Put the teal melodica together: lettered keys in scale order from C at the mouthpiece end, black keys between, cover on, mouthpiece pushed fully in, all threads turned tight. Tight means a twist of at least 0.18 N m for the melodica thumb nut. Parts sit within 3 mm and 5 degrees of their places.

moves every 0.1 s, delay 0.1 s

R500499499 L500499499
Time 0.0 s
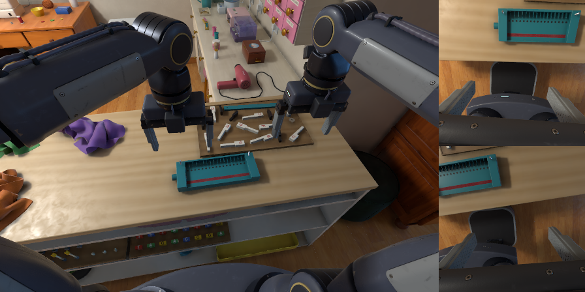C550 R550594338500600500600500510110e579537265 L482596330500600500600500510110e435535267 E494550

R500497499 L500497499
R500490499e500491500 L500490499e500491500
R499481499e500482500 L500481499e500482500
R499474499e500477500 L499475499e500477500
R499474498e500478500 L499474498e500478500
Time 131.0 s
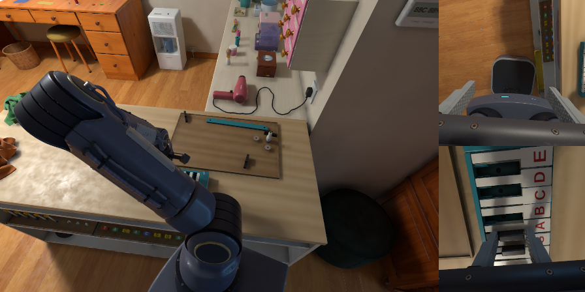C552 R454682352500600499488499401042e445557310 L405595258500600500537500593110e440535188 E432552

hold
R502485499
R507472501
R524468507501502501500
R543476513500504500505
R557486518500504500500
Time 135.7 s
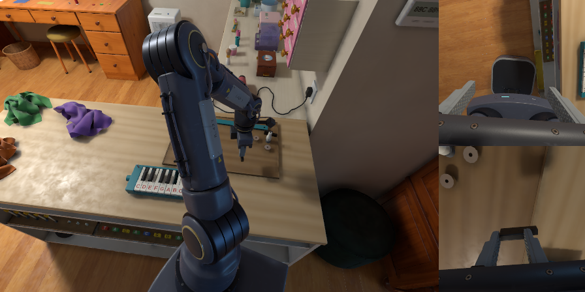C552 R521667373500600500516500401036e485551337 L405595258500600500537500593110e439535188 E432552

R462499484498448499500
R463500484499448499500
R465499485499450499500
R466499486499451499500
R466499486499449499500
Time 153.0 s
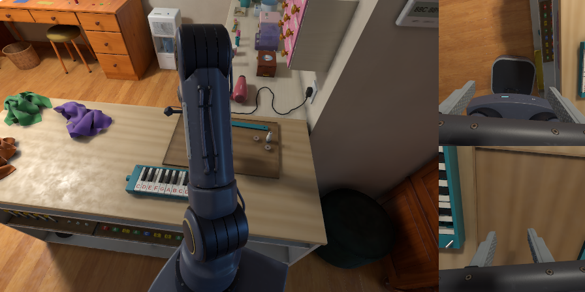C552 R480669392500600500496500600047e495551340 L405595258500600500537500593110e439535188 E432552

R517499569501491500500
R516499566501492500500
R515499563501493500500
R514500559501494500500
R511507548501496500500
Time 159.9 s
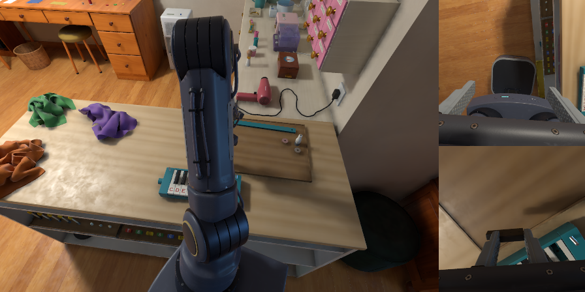C552 R503672373495600505571507430036e497546333 L405595258500600500537500593110e439535188 E432552

R510498449501549500500
R510500451501545501500
R508505459501535501500
R506509471500524500500
R503507485
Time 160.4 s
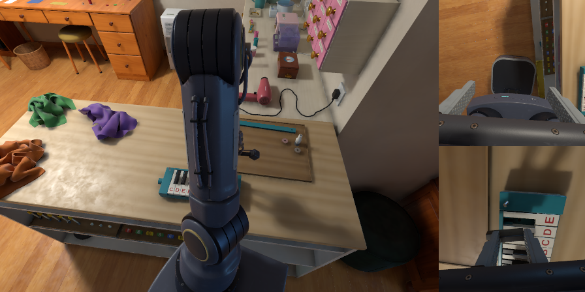C552 R508673349500600510497510401036e500539322 L405595258500600500537500593110e439535188 E432552

R501502494500504500500
hold
R501499500500500500500
R501500500
hold
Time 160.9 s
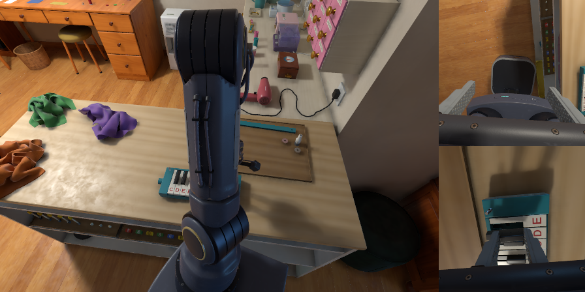C552 R509674345501600509487509401036e500540323 L405595258500600500537500593110e439535188 E432552

hold
R501504499500499500500
R501508499
R501509499
R500507498
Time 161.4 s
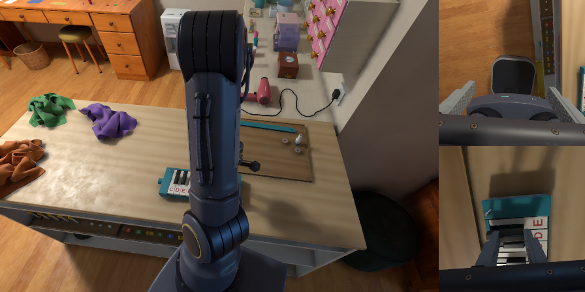C552 R509676345502600509488509401036e501541326 L405595258500600500537500593110e439535188 E432552

R500504497
R500502497
R500503498497500501500
R501505499494500501500
R500507500494500501500
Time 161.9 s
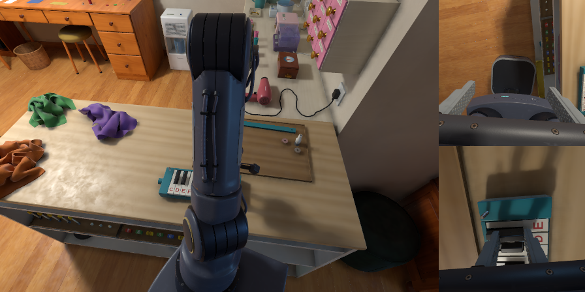C552 R509679345502600509488509401036e503543329 L405595258500600500537500593110e439535188 E432552

R500506500495500500500
R501503499
hold
hold
hold
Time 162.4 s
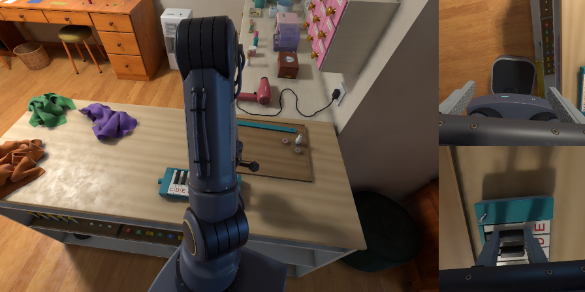C552 R509682345501600500488501401036e498546334 L405595258500600500537500593110e439535188 E432552

R500499499500500500510
R500499499500500500506
hold
R501500499
hold
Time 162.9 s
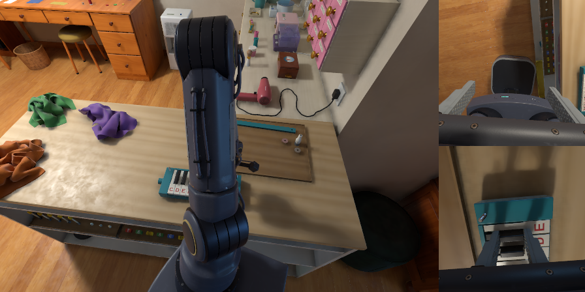C552 R509682345501600500488500401036e498546334 L405595258500600500537500593110e439535188 E432552

hold
hold
hold
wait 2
R501486501
R503472504
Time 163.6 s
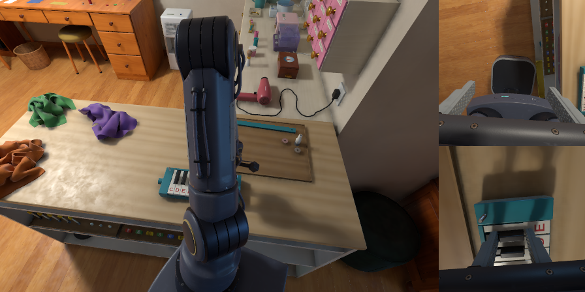C552 R509682345501600500488500401042e498546334 L405595258500600500537500593110e439535188 E432552

R512469517
R526474532500501500494
R536483546500502500500
R540492552
R540498553500501500500
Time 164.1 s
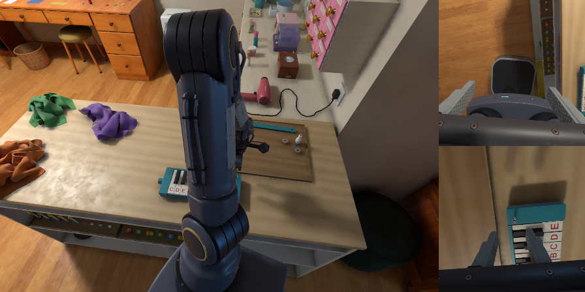C552 R518669357501600501486501401042e496542327 L405595258500600500537500593110e439535188 E432552

R539498553500501500500
R539498552501501500500
R539498552501502500500
R541497553
R540497553501501500500
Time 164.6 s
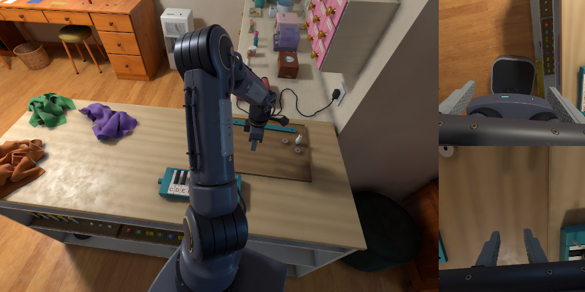C552 R538669385500600500484500401036e497556346 L405595258500600500537500593110e439535188 E432552

R540497553501501500500
R539498552501502500500
R537498549
R533499544
R525503534
